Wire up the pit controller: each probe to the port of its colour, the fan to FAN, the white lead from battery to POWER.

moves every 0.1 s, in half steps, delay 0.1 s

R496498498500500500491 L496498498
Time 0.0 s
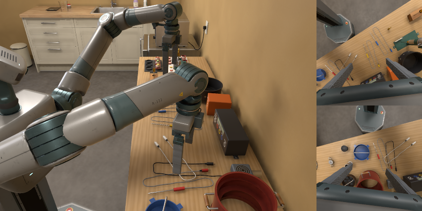C533 R520637385500600500535500594128e446584345 L515622517500600500535500594128e439579550

R492502483500504500500
R488510457500508498485
R481520423498514496500
R475528394498518496485e470494402
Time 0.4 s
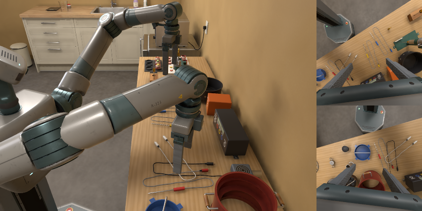C533 R519638381500600500538500593104e445584342 L515623518500600499535501594128e439579550

R469532376497522494500e461492393
R467534368497524494484e457496391
R467536366497526494500e455502393
R467536366498526496485e453506400
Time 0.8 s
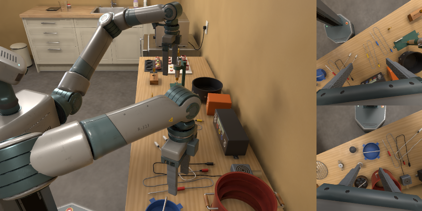C533 R515644361503600498549500587073e438582325 L515623517500600499535500594128e439579550

R467536366498526496500e454508406
R466536364498524496485e452512410
R469536366496524494500e451514416
R469536368496524494493e451516422
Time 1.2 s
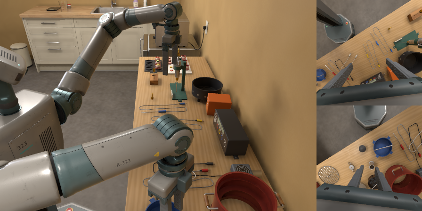C533 R510650340505600496561500579043e430583308 L515623517500600499535501594128e439579550

R472532382496522496500e456516435
R476526404498518496500
R482516435498512498500
R489508465
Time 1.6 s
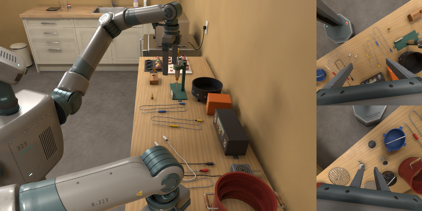C533 R506655323507600493569500572036e421585296 L515623517500600499535500594128e439579550

hold
hold
hold
hold
hold
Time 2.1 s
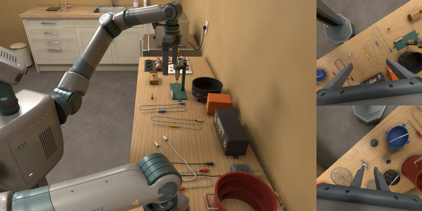C533 R505656318507599492571500570036e420586294 L515623517500600499535500594128e439579550

hold
R496496498
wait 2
R496498498
hold
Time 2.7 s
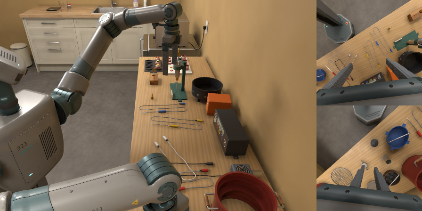C533 R504656318507599492571500570036e419586294 L515623517500600500535500594128e439579550

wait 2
B500505504
B500513510
B501522516
B501530522
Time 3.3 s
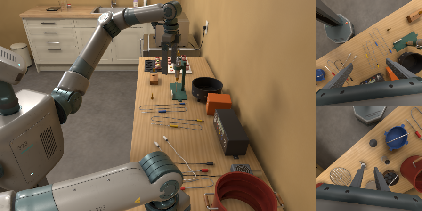C533 R506656321508599493570500571036e422586296 L514622520500600500534500594128e438579553

L501502508 B501539528
B500546534
B500551538
B500556542
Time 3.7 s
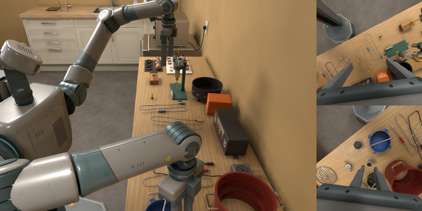C533 R520656349508599494564500577036e437586317 L511622548500600500526500597128e433579574

B500561546
B500565548
B500567550
B500568551
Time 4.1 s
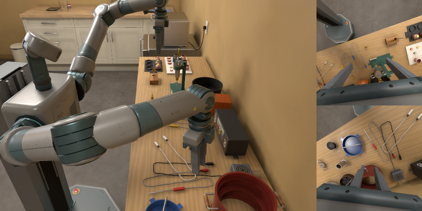C533 R537656396509599494553500585036e459586353 L501622592500600500513500599128e420579607

B499568551
B499567550
B500565549
B500562547
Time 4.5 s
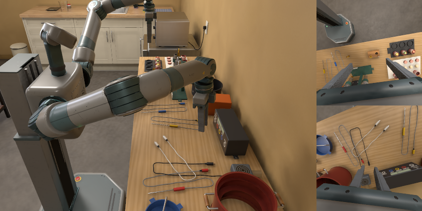C533 R548656451509599496540500592036e478585396 L483623640500600499497501600128e401579641

B500557543
B500552538
B501545534
B501538529
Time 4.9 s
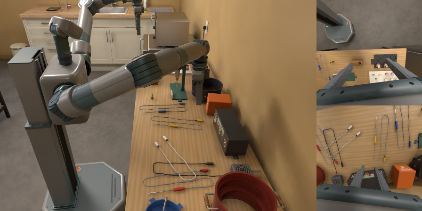C533 R551656495510599496529501596036e489586436 L464623674500600499486501599128e380579669

B500531524
B500523517
B500514511
hold
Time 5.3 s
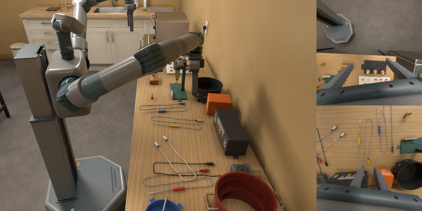C533 R550656526510599497520501598036e493586458 L448623698500600499477501597128e367579682

hold
hold
hold
hold
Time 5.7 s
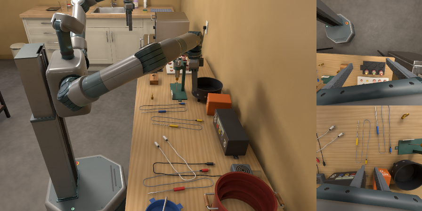C533 R550656528510599498520500598036e493586460 L446622699500600500476500597128e366579683

hold
hold
hold
hold
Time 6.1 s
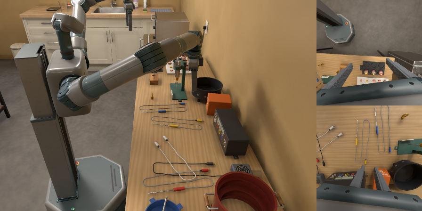C533 R549656529510599498520500598036e493586461 L446623700500600499476501597128e366579684

R503518494
R509538489
R517566483
R524584476
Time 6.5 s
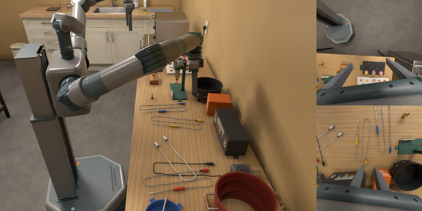C533 R550658528510599498520500598036e494587460 L446622699500600500476500597128e366579684

R528600472500498500500e525552490
R530604471e525554492
R528602474e524554494 L498498498
R526596476e522554494
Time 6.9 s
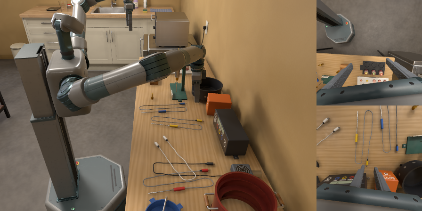C533 R555673524510599498519500598036e497595458 L446622699500600500476500597128e366579684

R522580478e518546496
R517560483e514536497
R509536489e510524501
Re506514501
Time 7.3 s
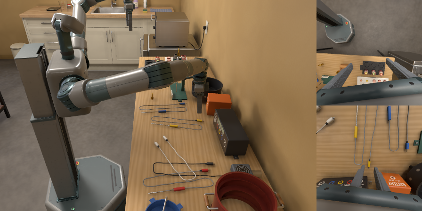C533 R559688521510599498519500598036e500602457 L446623700500600500476500597128e366579684

hold
hold
hold
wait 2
R498518496502498500495
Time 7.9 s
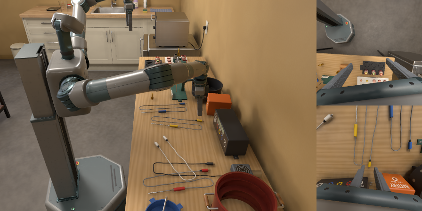C533 R559690521510599498519500598036e501603456 L446623700500600500476500597128e366579684

R500540498502498500489
R500560498e513530507
R500568498500498500497
R498560498
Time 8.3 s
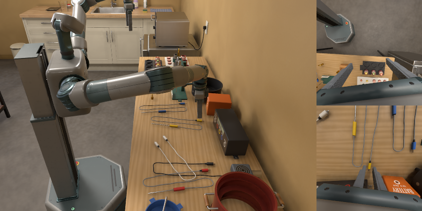C533 R560697521510599498518500598022e502606456 L446623700500600500476500597128e366579684

R498544498
R498524498
hold
hold
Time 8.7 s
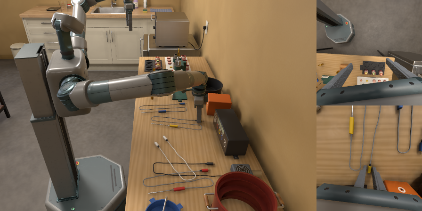C533 R559704521510599498517500599022e503610457 L446623700500600500476500597128e366579684

R498498498500500500478
hold
hold
hold
hold
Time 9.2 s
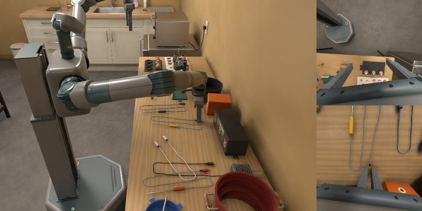C533 R559704521510599498517500599011e503610457 L446623700500600500476500597128e366579684

hold
R500476496
R499452494
R501422492e488466497
R499402490e484456495
R503398484e481456494
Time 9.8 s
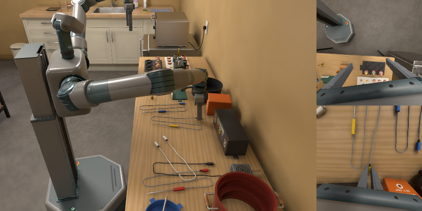C533 R560698520510599498517500599011e502607456 L446623700500600500476500597128e366579684

R504408478500498500500e483464489
R507434465500496500500e486478481
R510458455500492500500e490490475
R512480449500492500500
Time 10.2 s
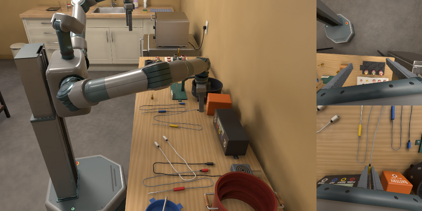C533 R560683517510599498516500599011e499601454 L446623700500600500476500597128e366579684

R513494445500490500500
R514508431500488500500
R517520414500484500500
R517534398500482500500e488534435
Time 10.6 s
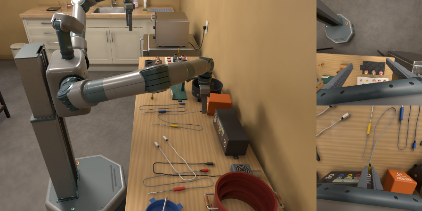C533 R563681509510599499511500599011e497601448 L446623700500600500476500597128e366579684

R519542392500480500500e486536435
R522550402500484500500e492538449
R527550419500488500500e497538466
R525544444
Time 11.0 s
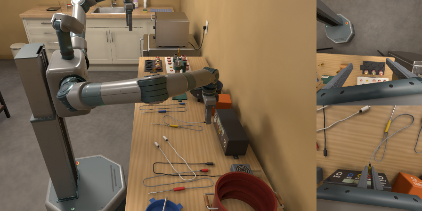C533 R566688492510599501500499600011e495607437 L446622699500600500476500597128e366579684

R523534464
R515520483498498498500
hold
hold
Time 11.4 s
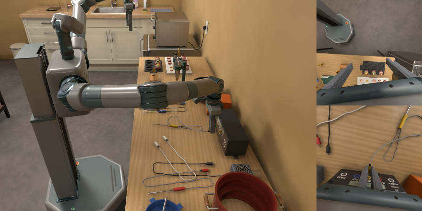C533 R570694485510600501497500600011e495611434 L446623699500600500476500597128e366579684

R498498498
hold
hold
R498498498502500500500
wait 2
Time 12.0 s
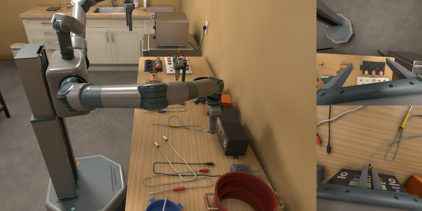C533 R570695484510599500497500600011e495611434 L446623699500600500476500597128e366579684

hold
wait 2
R498498502
hold
hold
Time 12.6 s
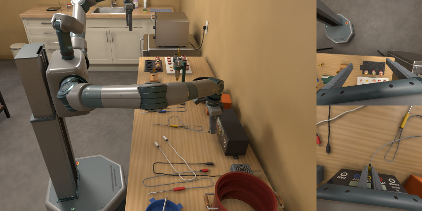C533 R570695485510599501497500600011e495612434 L446623699500600500476500597128e366579684

hold
hold
R504498500
R508498501
R516498501
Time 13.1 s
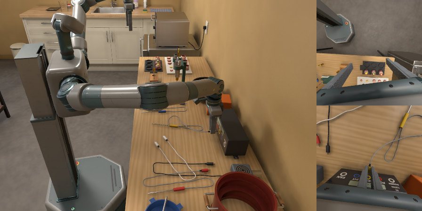C533 R570694485510599501497500600011e496612434 L446623699500600500476500597128e366579684

R520498500
R522498500
R524498500
R526498502
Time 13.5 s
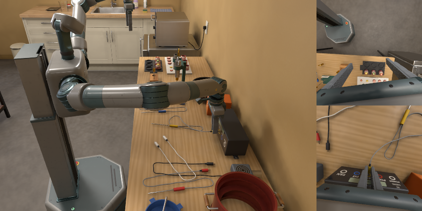C533 R573694485510600501497500600011e497613437 L446622699500600500476500597128e366579684

R524498502
R520498500
hold
R514500501
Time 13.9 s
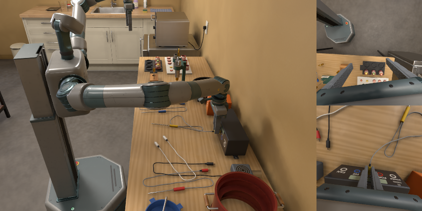C533 R575694485509600500497500600011e499614440 L446622699500600500477500597128e366579684

hold
hold
R502500500
R492500499
hold
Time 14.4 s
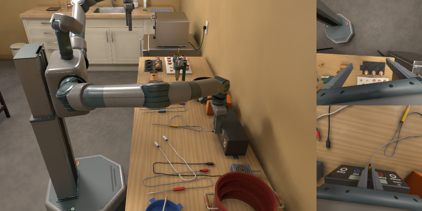C533 R575694485509600500497500600011e499614440 L446622699500600500476500597128e366579684

R490498501
hold
hold
hold
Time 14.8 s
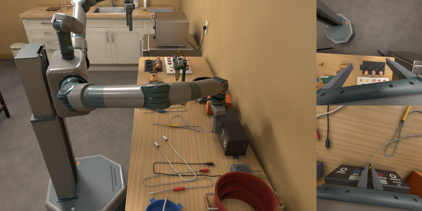C533 R575694485511599500497500600011e498613438 L447623699500600500476500597128e366579684

R494498501500500502519
R496498500
hold
hold
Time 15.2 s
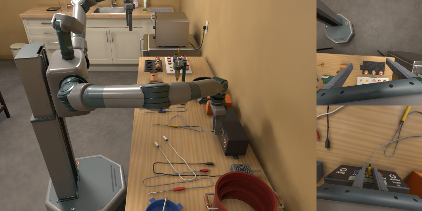C533 R575694485511599500497500600030e498613438 L446622699500600500476500597128e366579684

hold
hold
hold
hold
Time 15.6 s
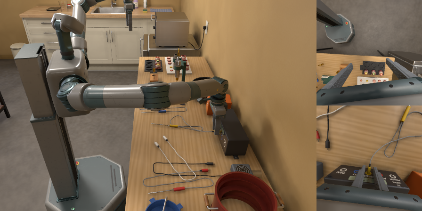C533 R575695485510599500497500600030e498614438 L446623699500600500476500597128e366579684

R486478503500500500505e496484502
R475462510500498500506e492476497
R463458533502498500500e492470501
R455470558504498500500e497476510
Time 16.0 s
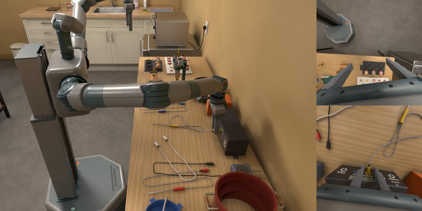C533 R574692486510599500497500600036e497611438 L446622699500600500476500597128e366579684

R449486587506498501500e504480526
R447496605506498501500
R446500617506498501500
R442500619508496501500
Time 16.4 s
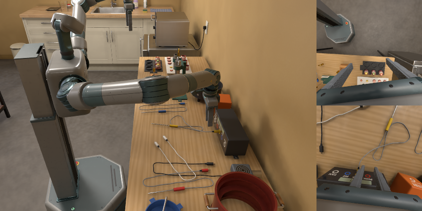C533 R566689498510599503496498600036e497607440 L446622699500600500476500597128e366579684

R442502621508496501500e515490555
R442502621508496501500e515488561
R442500621508498499500e516488565
R442502621508498499500e516492567
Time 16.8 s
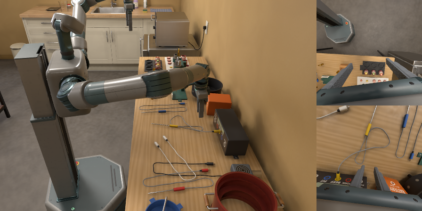C533 R558689518510599507494494600036e499605448 L446623699500600500476500597128e366579684

R442502621508498501500e514494569
R442502621508496501500e514496573
R442502617508496501500e512496575
R445500611508496501500e510498573
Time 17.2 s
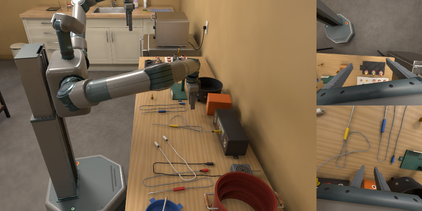C533 R550690536510599510493491599036e501603459 L446623700500600500476500597128e366579684

R454500594
R464500573506498499500
R478500544
hold
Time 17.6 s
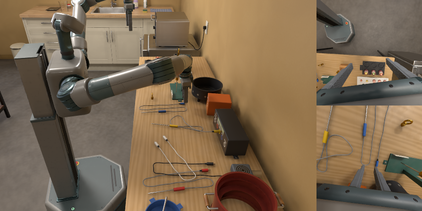C533 R541690556509599514491487599036e503602470 L446623700500600500476500597128e366579684

hold
hold
hold
hold
